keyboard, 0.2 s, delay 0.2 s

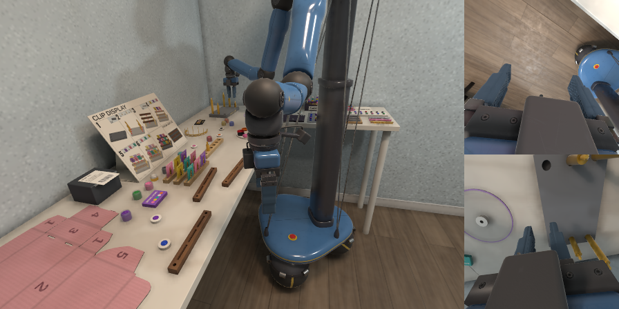R -26 342 1679, 0 100 0, -92 0 39, 27. L 53 327 466, 0 100 0, -3 0 100, 94. Base. Camera 473, -3 43 90, 100 7 0

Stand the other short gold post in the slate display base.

R> a9 f1 s47 z3
